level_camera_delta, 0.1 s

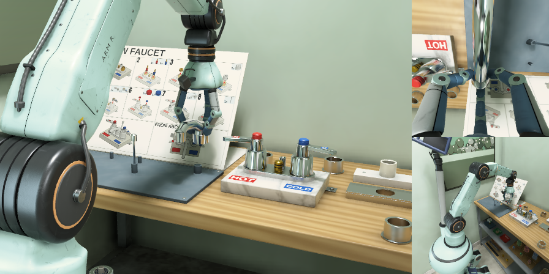R -7 279 1099, 0 100 0, -62 0 79, 28, tips 0 -22 146, 19 11 146, -19 12 146. Base. Camera 387, 0 26 96, 100 -1 0

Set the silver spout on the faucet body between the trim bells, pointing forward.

R538459488497501502485t500530482i465480472m535478473 B500500500
